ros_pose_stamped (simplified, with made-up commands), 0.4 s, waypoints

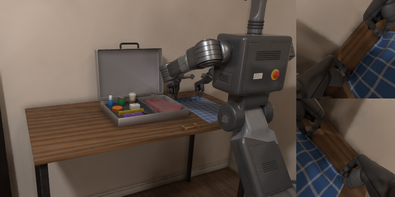R 628 -228 16, -1 0 -100, 96 27 -1, 0, tips 15 33 124, 24 47 125, 7 47 125, -10 41 57, -21 41 52. L 625 -25 16, -2 0 -100, -95 31 1, 0, tips 15 -40 125, 25 -51 126, 7 -51 126, -10 -41 58, -21 -40 53. Base. Camera -864 927 560, 85 -43 -30, -44 -90 4
right_pose: {position: {x: 0.6284, y: -0.2283, z: 0.0156}, orientation: {x: -0.604, y: -0.797, z: 0.004, w: 0.005}}
right_gripper: {position: 0.0000}
right_thumb: {thumb_x: 0.0149, thumb_y: 0.0328, thumb_z: 0.1242}
right_index: {index_x: 0.0235, index_y: 0.0470, index_z: 0.1246}
right_middle: {middle_x: 0.0069, middle_y: 0.0473, middle_z: 0.1252}
right_ring: {ring_x: -0.0097, ring_y: 0.0412, ring_z: 0.0575}
right_little: {little_x: -0.0214, little_y: 0.0406, little_z: 0.0522}
left_pose: {position: {x: 0.6252, y: -0.0245, z: 0.0157}, orientation: {x: 0.587, y: -0.809, z: -0.005, w: 0.006}}
left_gripper: {position: 0.0000}
left_thumb: {thumb_x: 0.0152, thumb_y: -0.0396, thumb_z: 0.1253}
left_index: {index_x: 0.0246, index_y: -0.0509, index_z: 0.1259}
left_middle: {middle_x: 0.0074, middle_y: -0.0509, middle_z: 0.1262}
left_ring: {ring_x: -0.0096, ring_y: -0.0405, ring_z: 0.0577}
left_little: {little_x: -0.0214, little_y: -0.0404, little_z: 0.0526}
base: {forward: 0.0000, left: 0.0000, turn_left: 0.000}

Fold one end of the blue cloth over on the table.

right_pose: {position: {x: 0.6172, y: -0.2290, z: 0.0394}, orientation: {x: -0.604, y: -0.797, z: 0.006, w: 0.000}}
right_thumb: {thumb_x: 0.0162, thumb_y: 0.0493, thumb_z: 0.1191}
right_index: {index_x: 0.0208, index_y: 0.0394, index_z: 0.1217}
right_middle: {middle_x: 0.0054, middle_y: 0.0402, middle_z: 0.1210}
right_ring: {ring_x: -0.0106, ring_y: 0.0426, ring_z: 0.0557}
right_little: {little_x: -0.0214, little_y: 0.0416, little_z: 0.0512}
left_pose: {position: {x: 0.6145, y: -0.0243, z: 0.0387}, orientation: {x: 0.587, y: -0.809, z: -0.007, w: 0.006}}
left_thumb: {thumb_x: 0.0166, thumb_y: -0.0594, thumb_z: 0.1177}
left_index: {index_x: 0.0213, index_y: -0.0413, index_z: 0.1220}
left_middle: {middle_x: 0.0055, middle_y: -0.0420, middle_z: 0.1219}
left_ring: {ring_x: -0.0100, ring_y: -0.0420, ring_z: 0.0562}
left_little: {little_x: -0.0215, little_y: -0.0417, little_z: 0.0511}
base: {forward: 0.0000, left: 0.0002, turn_left: 0.000}
